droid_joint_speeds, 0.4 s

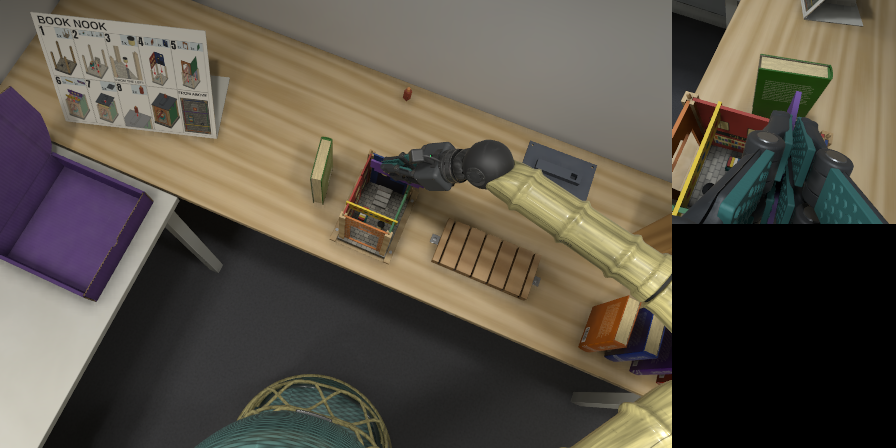R joints 90 49 83 113 104 43 -27, 706 -24 294, 10 67 -73, 99 -14 0, 3. Torso joints 764. Base. Camera 251 -23 1332, 28 8 -96, 27 -96 0

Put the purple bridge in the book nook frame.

[-0.16, -0.12, -0.02, -0.09, -0.14, -0.09, 0.00, 1.00, 0.011, 0.000, 0.000, 0.000]
